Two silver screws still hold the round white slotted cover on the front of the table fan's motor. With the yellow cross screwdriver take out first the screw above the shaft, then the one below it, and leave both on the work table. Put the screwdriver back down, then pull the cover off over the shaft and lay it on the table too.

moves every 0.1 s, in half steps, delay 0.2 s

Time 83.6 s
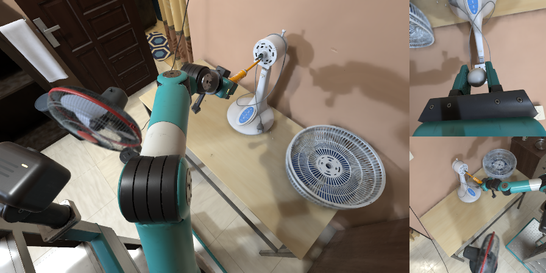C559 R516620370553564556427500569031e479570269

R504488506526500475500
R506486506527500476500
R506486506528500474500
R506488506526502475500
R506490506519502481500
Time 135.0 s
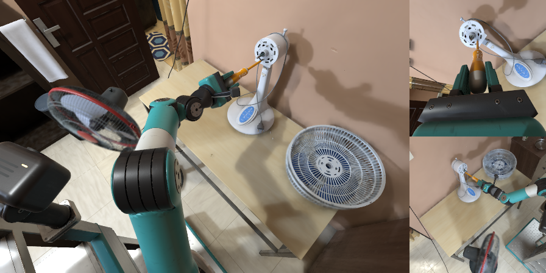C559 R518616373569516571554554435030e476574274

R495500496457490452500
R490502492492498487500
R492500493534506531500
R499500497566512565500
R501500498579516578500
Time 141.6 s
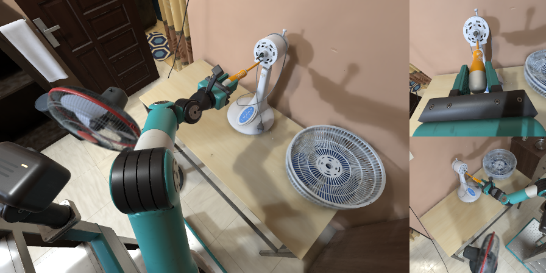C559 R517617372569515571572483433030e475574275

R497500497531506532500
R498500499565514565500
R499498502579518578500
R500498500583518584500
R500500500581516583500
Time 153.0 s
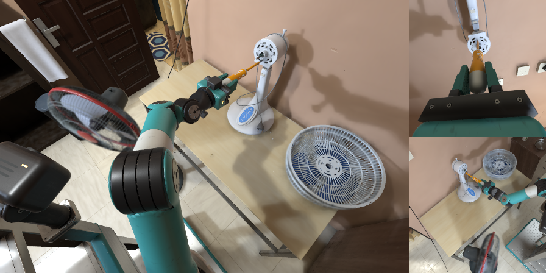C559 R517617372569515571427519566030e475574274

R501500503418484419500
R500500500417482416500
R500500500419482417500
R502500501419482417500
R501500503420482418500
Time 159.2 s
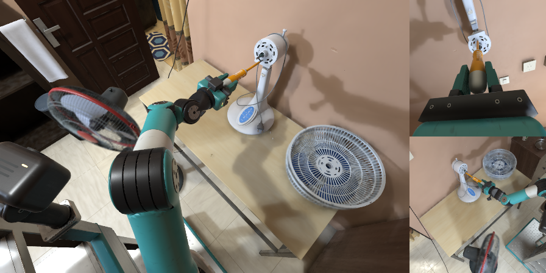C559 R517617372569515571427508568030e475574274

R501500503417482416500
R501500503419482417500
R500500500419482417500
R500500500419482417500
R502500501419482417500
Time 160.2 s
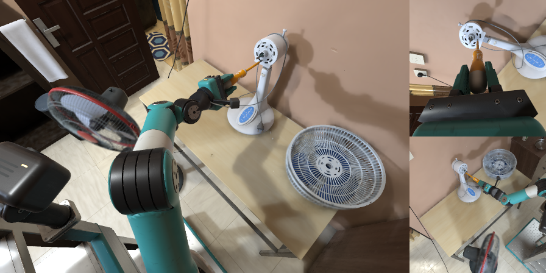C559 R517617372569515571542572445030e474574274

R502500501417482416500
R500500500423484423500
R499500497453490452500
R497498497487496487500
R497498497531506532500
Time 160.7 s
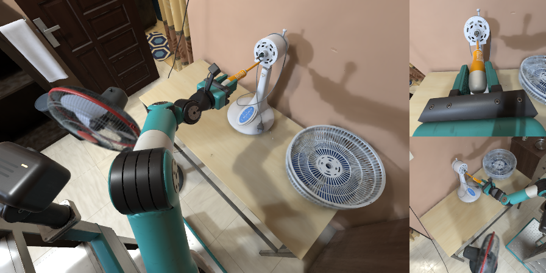C559 R516617372569514571572477434030e474574274

R498500499566514567500
R500500500578516580500
R500500500580518580500
R498498499580518580500
R497500501583518584500
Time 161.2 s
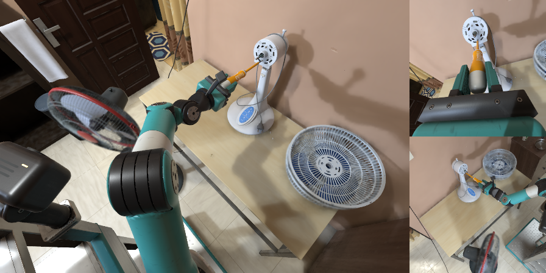C559 R516617371569515571562541432030e474574274

R500498500582516581500
R500500500582516581500
R500498500580518582500
R500498500580518582500
R500498500582518581500
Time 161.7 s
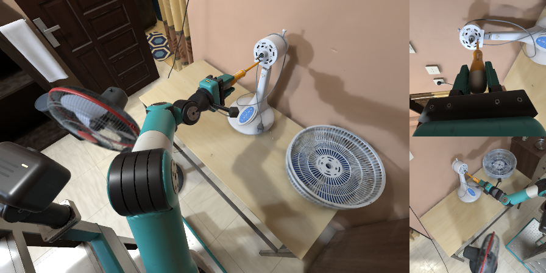C559 R516617371569515571483598496030e474574274

R500500500582516581500
R500500500583516584500
R500498500580518582500
R500498500583518584500
R501500498582518581500
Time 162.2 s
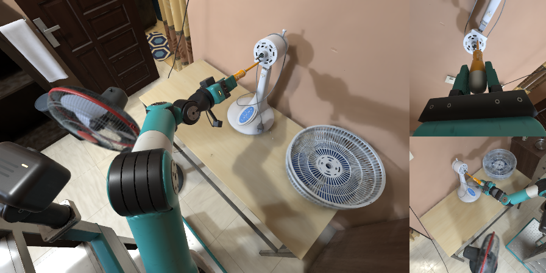C559 R516617371569515571431545557030e474573274

R501500498583518584500
R500500500582516581500
R500500500580516580500
R500500500574516574500
R500498500549510549500
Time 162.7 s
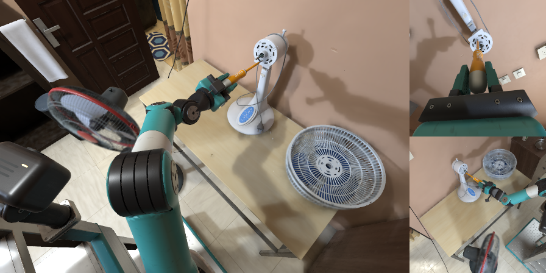C559 R516617371569515571448441562030e474573274

R500500500519504519500
hold
hold
hold
R503500503
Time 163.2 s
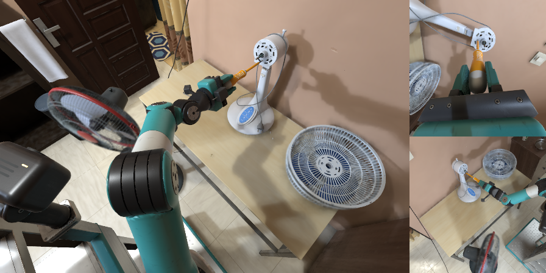C559 R516617371569515571474413543030e474573274

R506500506496498494500
R505500504469494468500
R504500501441488439500
R502502501426484426500
R502500501425484423500
R502500501425484423500
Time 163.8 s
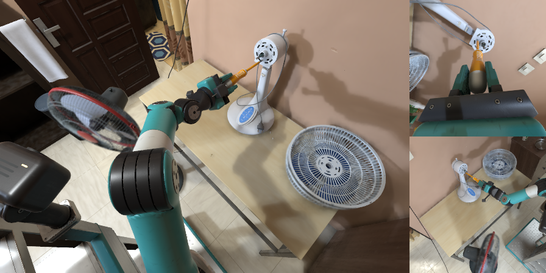C559 R517617372569515571448442562030e475574274

R502500501425484423500
R502500501425484423500
R502500501425486423500
R501500503425486423500
R502500501425484423500
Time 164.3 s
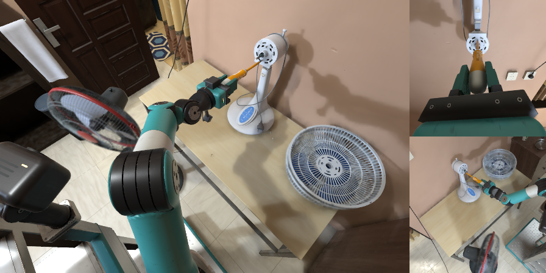C559 R517617372568515572429538560030e475574274

R502500501425484423500
R502500501424484425500
R504500501425486423500
R504500501425484423500
R502500501425484423500
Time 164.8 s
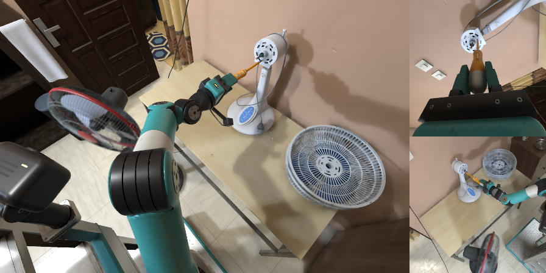C559 R517617372568515571479598500030e475574274

R502500501425484423500
R502500501423484423500
R502500501423484423500
R502500501425484423500
R502500501423484423500
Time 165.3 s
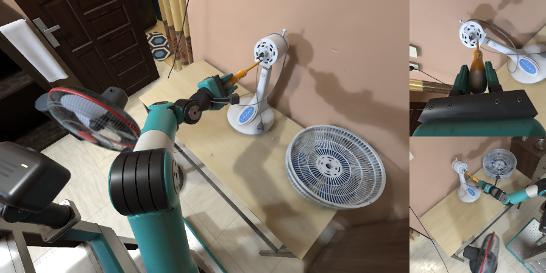C559 R517617372568515571553556437030e475574274

R502500501427484424500
R502500501431486430500
R501500503456490455500
R502500501483496481500
hold
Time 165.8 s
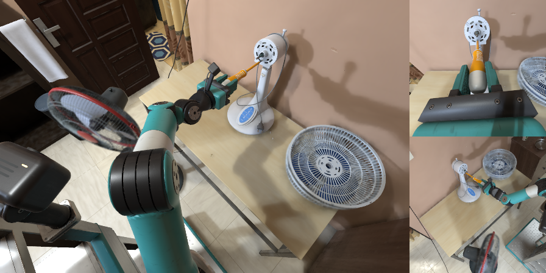C559 R517617372569515571572476435030e475574274

hold
hold
R494500492501500503500
R488504481504500508500
R493524477517502531500
R506544477529502557500
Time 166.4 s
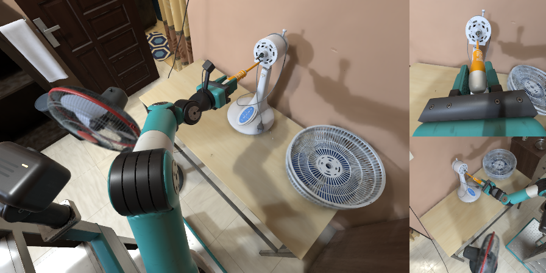C559 R516617370568515572572473437030e474573272

R513556475535506571500
R514560473537510578500
R514560473535514578500
R514558473533518577500
R511558474532524579500
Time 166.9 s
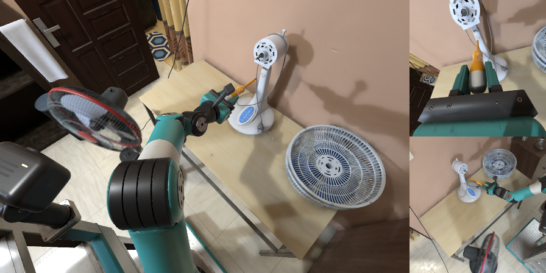C559 R518631364558532575566535433030e480569267

R513558475530528578500
R514556473528530577500
R511554474527532575500
R510552476527534575500
R511554474525538576500
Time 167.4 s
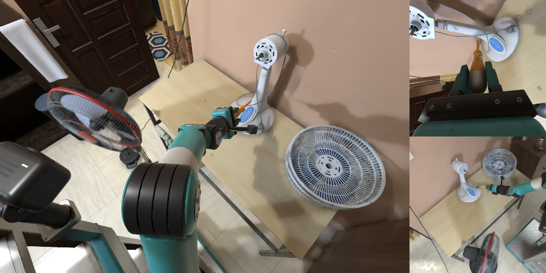C559 R522647356546550574504582442030e486569266

R513552475521540573500
R510554476521542573500
R510550476520542572500
R510548476520544572500
R512548477518548572500
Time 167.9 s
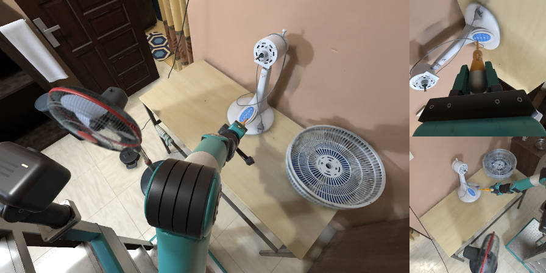C559 R525662350533562571431567473030e493570267

R510548478514546568500
R509544480512542563500
R508538484509538554500
R506532489506524532500
R502524494502510511500
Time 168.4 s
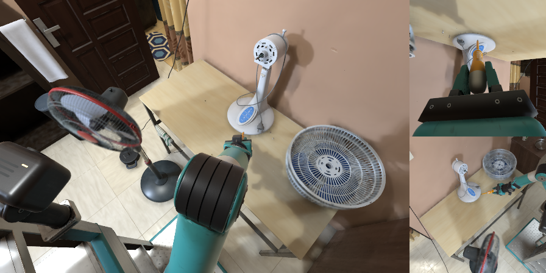C559 R528674344519570569402510517030e503574270

R501514498
hold
hold
hold
R497510490495500502506
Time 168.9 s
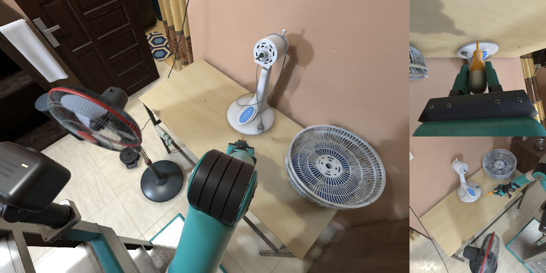C559 R528679343518571568403500525030e504576272

R495524479486500504500
R492538468477500505500
R492548461471500509500
R490552461469500510500
R490550467470500509500
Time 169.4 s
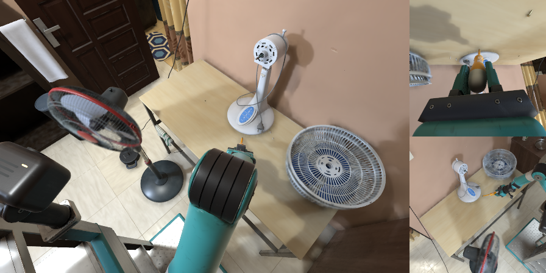C559 R527687336515581557403500525031e505578274

R493546472472500507500
R495544477475500506500
R494542481477500505500
R495540484477500505500
R496534486479500505500
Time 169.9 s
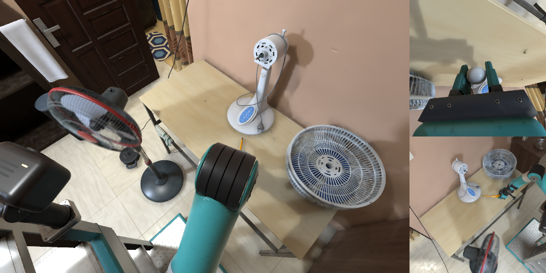C559 R525699329509593535403500525031e507583280

R498532489481500506500
R497532490482500504500
R498528493484500505500
R498524493482500504500
R498518493482500504515
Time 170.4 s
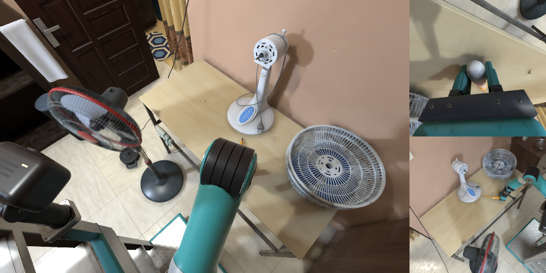C559 R524708326505598519403500525031e508589286

hold
hold
R500500500
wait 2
R500482500
R501460503
R502434513504500495500
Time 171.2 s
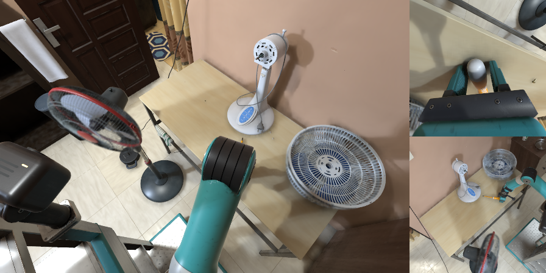C559 R524711325503599511403500525046e508590287

R505414527510502489497
R510406544517502482500
R515408560525504477497
R516408569528506474500
R516408569529506476497
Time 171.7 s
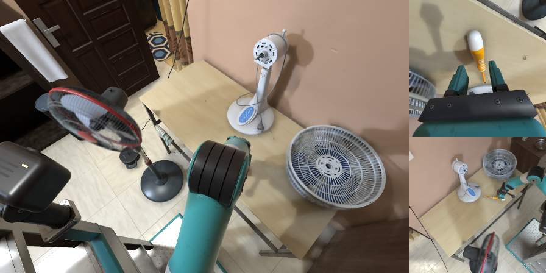C559 R526690333513597520404507526040e500579277

R517410567531508479500
R517408567531508477497
R514408568531508479500
R514406568532510481497
R515410567532510481500
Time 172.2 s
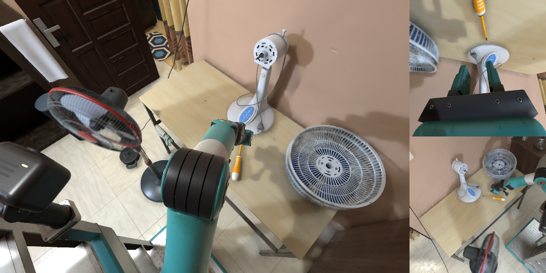C559 R530664352535582545409519537034e493573272

R513408566534510482497
R515406567535510485500
R514408564534510486497
R514408564535510485500
R512408563535510485497
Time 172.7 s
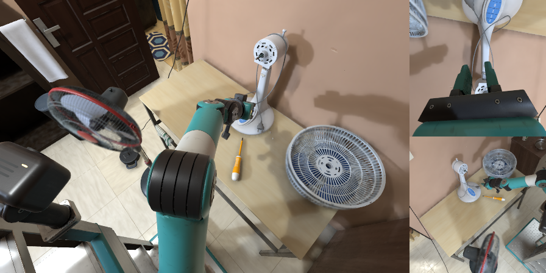C559 R534638370551558563416518551025e489574274

R514404564538512488500
R514408564538512488497
R518414563537510490500
R523428563533510490500
R530458559523506493500
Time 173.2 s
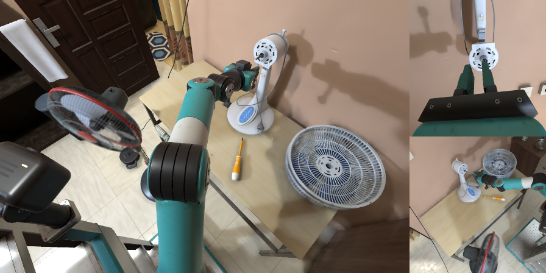C559 R537613388564528572424507565019e487580282

R537492553512502496500
R537504540
R528510531500500500497
R514506513500500500500
R504504506
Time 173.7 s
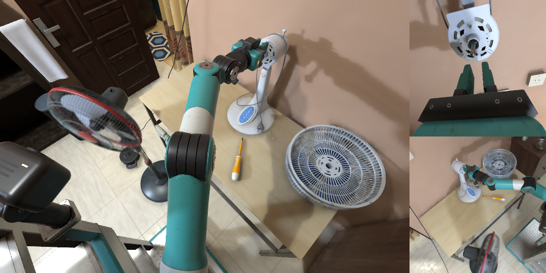C559 R546606402567515572427500568016e491593294

hold
hold
hold
R505500504
R508502509500500500497
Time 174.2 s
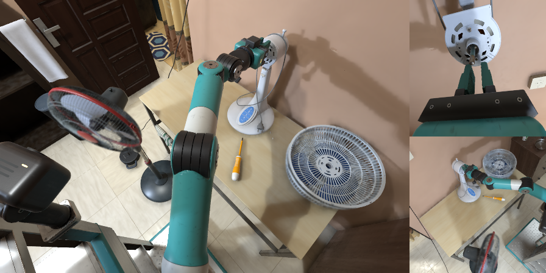C559 R547606403567515572427500568016e491594295

R511504512
R511502512501502498500
R511502512
R507502511
hold
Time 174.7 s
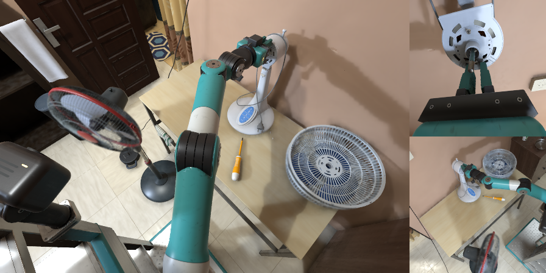C559 R549607406568515572427500569013e493599298

R501500503
R500500500502500501497
hold
R500498500500500500497
hold
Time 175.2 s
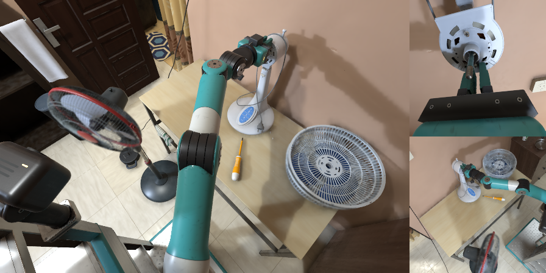C559 R550607407568514572428500569006e493600299

hold
hold
hold
R496500499
R495498496
R494498494
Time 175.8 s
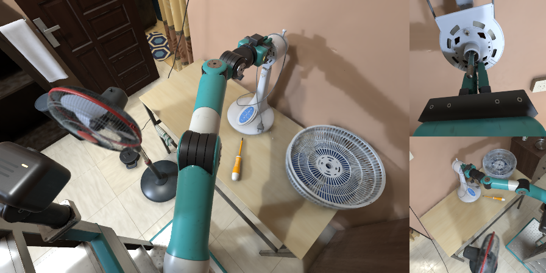C559 R550607407568514572428500569006e493600299

R494500494
hold
hold
hold
R491496490
R480494478
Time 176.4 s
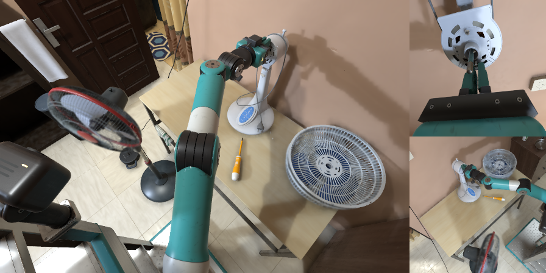C559 R549607406568514572427500569006e492598298

R461488459
R449494444497500503500
R455520434487498508500
R475558430476496515500
R491584434469496521500
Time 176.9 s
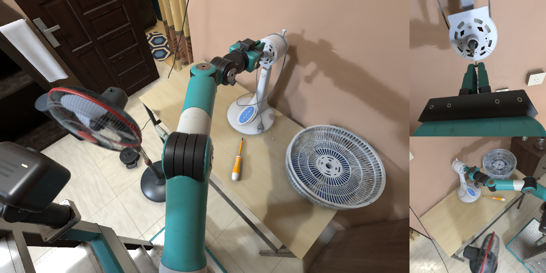C559 R540606395568516572427500569006e487584286

R501596437466498524500
R504602438466498524500
R504598438468498525500
R504596440470500526500
R503600437470502526500
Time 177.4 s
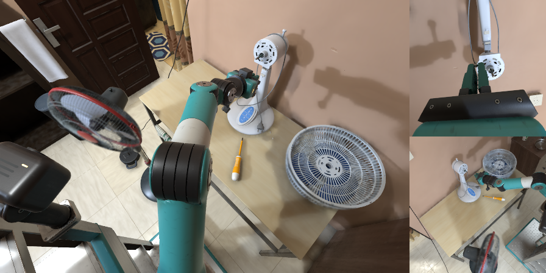C559 R539630377559549564425505566006e489576277

R503598437472502526500
R502596439471504528500
R503596437471504528500
R501594437472504526500
R501596435471506528500
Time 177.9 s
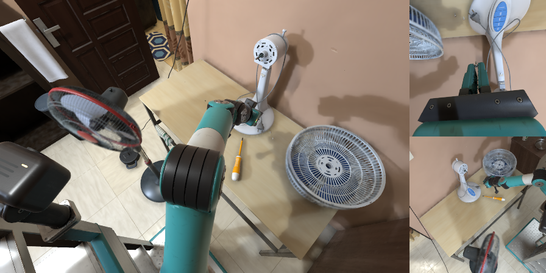C559 R539657361545577546425504566006e495577277

R501596437473506529500
R503594437473508529500
R501594437473508529500
R500592439475508529500
R500590439477510530500
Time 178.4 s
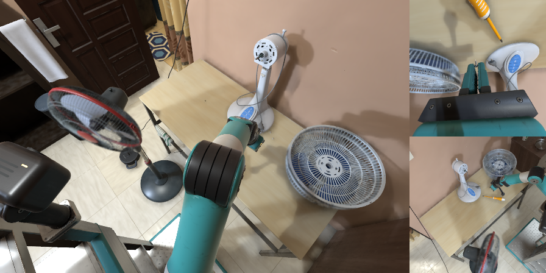C559 R540683343524595521428503569006e505584282

R501582449480508527500
R500570462485506520500
R499554478
R498536493
R500520500499500502500
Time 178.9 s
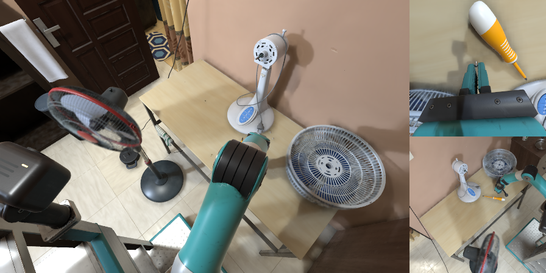C559 R540706329502600501433500574006e516595287

R500510500499500502511
hold
hold
R500500500
hold
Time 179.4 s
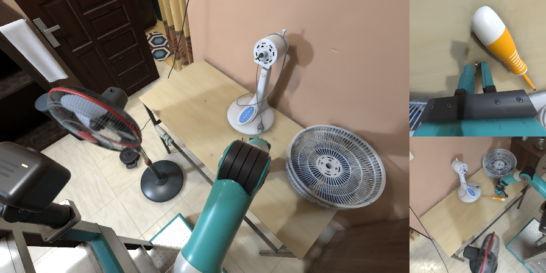C559 R540710329501600501433500574017e517597288

hold
R500484500
R501464503501500498500
R502438513504498493500
R502420526511498487500
R503414547519496477500
R502420568525494471500
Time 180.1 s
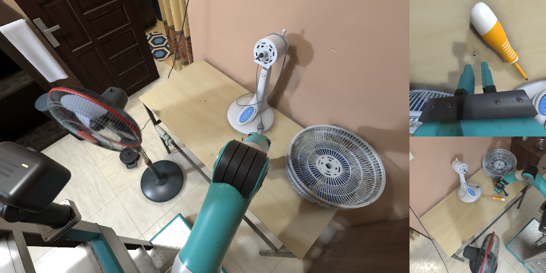C559 R540697332506600506432500573017e512589284

R503422577529494466500
R504424575529494466500
R503424577531494466500
R502420579531494466500
R501420577530496468500
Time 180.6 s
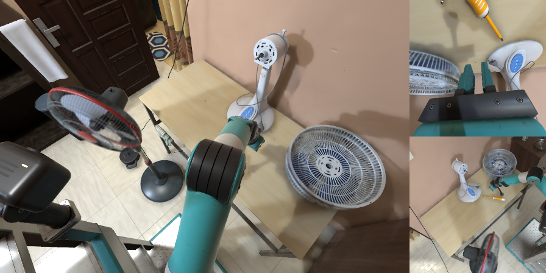C559 R541675352534588532428502570017e500582281

R501420577532496469500
R500418578534496467500
R502420575532498469500
R500420574531498471500
R499418576534498469500
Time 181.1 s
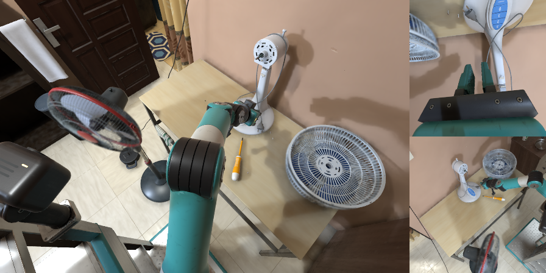C559 R541650376557558559427503568017e492582283

R500418574536500470500
R501420572536500470500
R506430570533502473500
R513444561526502479500
R517468548515500486500
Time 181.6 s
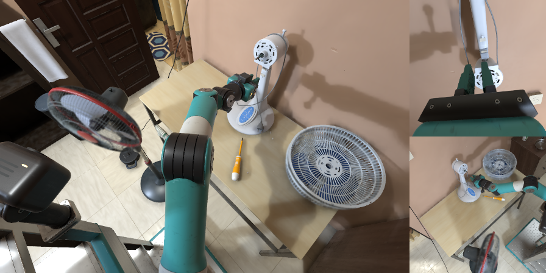C559 R541629395567521571428500569017e488590292

R521490531
R516500516
hold
R502500501
hold
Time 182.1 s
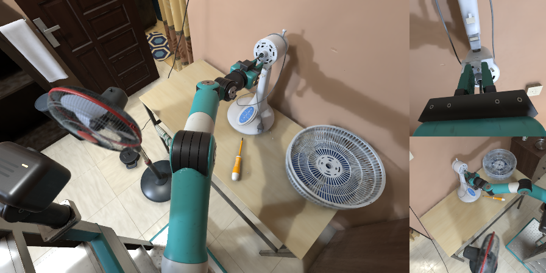C559 R544626401568515572427500569017e490596297

hold
hold
R503502503
R508502507500500500497
R511504510
R513502513
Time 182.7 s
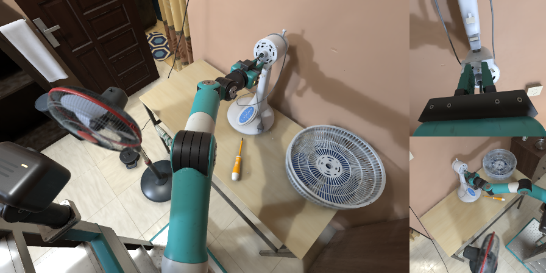C559 R546627402568515572427500569014e491597297

R511502512
R508502509
R504500506
hold
hold
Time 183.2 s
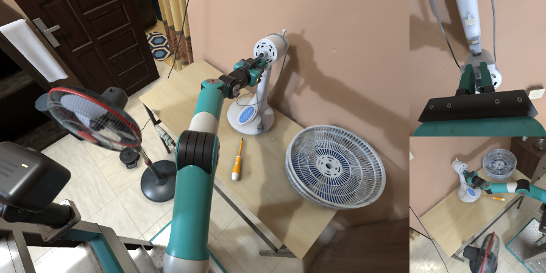C559 R548627405568515572427500569014e492601299

R500500500500500500497
hold
R500500500500502500497
hold
R498500499500500500497
